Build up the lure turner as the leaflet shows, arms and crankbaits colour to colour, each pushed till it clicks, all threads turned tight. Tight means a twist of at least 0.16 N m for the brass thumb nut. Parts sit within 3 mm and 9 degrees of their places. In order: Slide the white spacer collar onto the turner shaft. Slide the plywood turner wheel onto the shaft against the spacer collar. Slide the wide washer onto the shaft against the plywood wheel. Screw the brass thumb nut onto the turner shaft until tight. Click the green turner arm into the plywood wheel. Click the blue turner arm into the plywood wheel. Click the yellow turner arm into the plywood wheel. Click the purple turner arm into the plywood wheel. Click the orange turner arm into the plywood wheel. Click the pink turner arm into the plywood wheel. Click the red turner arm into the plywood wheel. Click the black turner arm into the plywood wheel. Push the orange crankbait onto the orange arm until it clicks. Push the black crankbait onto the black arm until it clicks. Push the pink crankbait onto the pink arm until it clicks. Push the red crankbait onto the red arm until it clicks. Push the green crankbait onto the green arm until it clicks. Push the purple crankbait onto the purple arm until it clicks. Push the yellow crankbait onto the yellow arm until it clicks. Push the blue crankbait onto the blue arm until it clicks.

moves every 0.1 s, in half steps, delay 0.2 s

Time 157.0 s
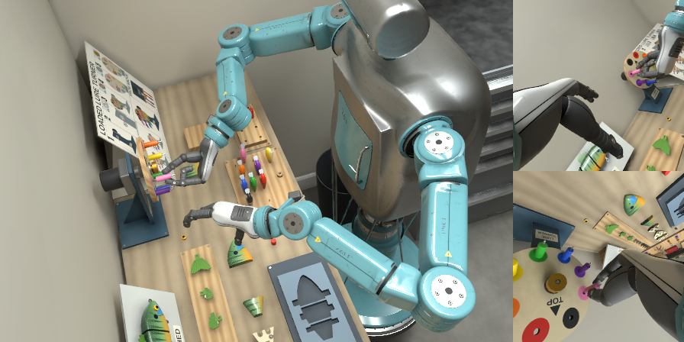C551 R431737444405499469521571433001t516535624i516558625m507544563e473719544 L463727398450586510583551480096t515512623i521394624m504394625e567707345

R492500496
R490500498
R490500498
hold
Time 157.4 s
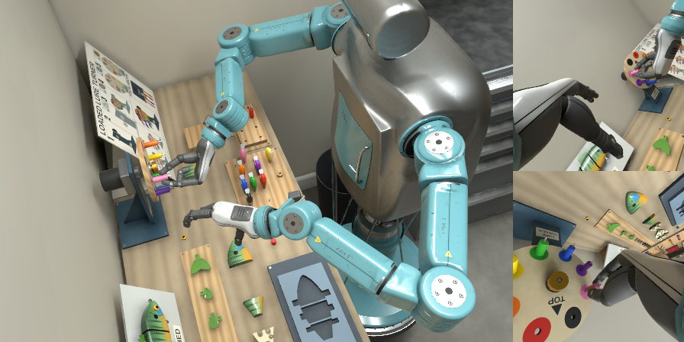C551 R429737444405499469521571432001t516535624i516558625m507544563e473718544 L463727398450586510583551480096t515512623i521394624m504394625e567707345

hold
R494500499
R489500499t503519492i503481492m500501500
R483500498t504525489i505476489
